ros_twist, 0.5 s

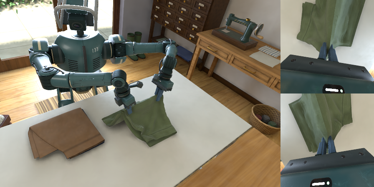R 488 146 940, 4 28 -96, 96 24 11, 8. L 437 326 940, 15 -22 -96, -96 -26 -10, 8. Base. Camera 1127 -136 1639, -68 35 -64, 37 92 12

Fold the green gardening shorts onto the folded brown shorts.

right_twist: {linear: {x: 0.001, y: -0.010, z: 0.115}, angular: {x: 0.06, y: -0.22, z: 0.00}}
right_gripper: {position: 0.006}
left_twist: {linear: {x: -0.001, y: -0.009, z: 0.114}, angular: {x: 0.06, y: -0.23, z: 0.00}}
left_gripper: {position: 0.007}
cmd_vel: {linear: {x: 0.000, y: 0.000}, angular: {z: 0.000}}
